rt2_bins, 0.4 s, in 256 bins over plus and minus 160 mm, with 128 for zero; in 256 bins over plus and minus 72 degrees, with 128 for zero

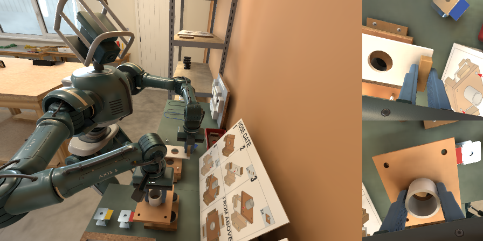R 414 -328 119, 1 1 -100, -98 -19 -1, 43. L 467 -56 99, -2 8 -100, 98 19 0, 15. Base. Camera 543 -616 606, -18 83 -53, 97 25 6

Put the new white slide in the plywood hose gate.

0 128 128 128 128 128 128 179 131 110 112 129 128 128 255 128 128 128
